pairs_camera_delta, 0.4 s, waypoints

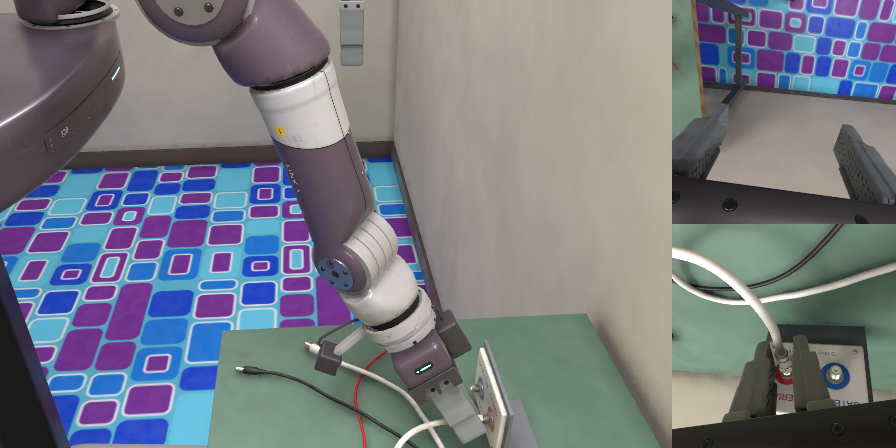R 134 202 685, 52 79 31, -5 -33 94, 19. L 22 -246 897, 1 83 55, 2 -55 83, 94. Base. Camera 1410, -1 -83 -55

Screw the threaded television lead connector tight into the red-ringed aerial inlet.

R: position x=+0 y=+2 z=+0 rotation rx=-36.5 ry=+1.3 rz=-1.2 | L: position x=+1 y=+0 z=+0 rotation rx=+0.0 ry=+0.0 rz=+0.0 | base forward=+0 left=+0 turn_left=+0.0
